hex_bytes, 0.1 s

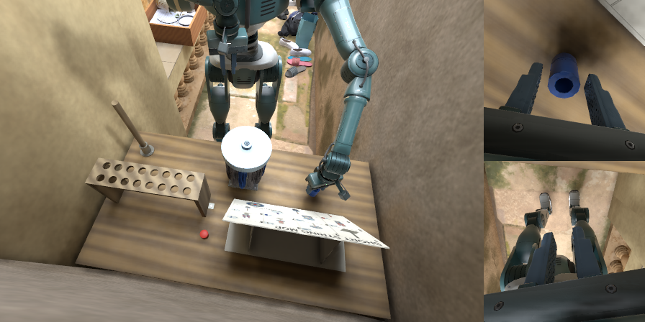R -36 486 607, 0 100 1, -99 0 -16, 20. L 297 797 321, 0 100 0, -97 0 -26, 49. Base. Camera 841, 1 87 49, 100 -2 0

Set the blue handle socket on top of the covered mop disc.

800800800800800800D0B8008018088008008008E0800800800
